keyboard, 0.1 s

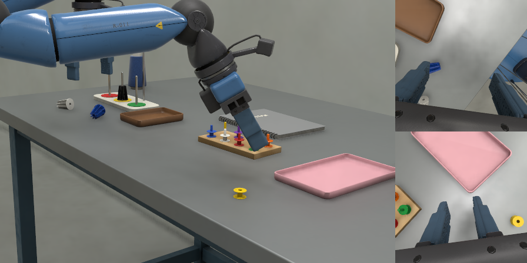R 104 254 920, 51 86 4, 6 0 -100, 37. L -234 198 1241, 1 100 0, -56 0 -83, 94. Camera 323, 1 26 97, 100 -2 0

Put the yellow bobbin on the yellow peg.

R> a6 f2 s22 e2
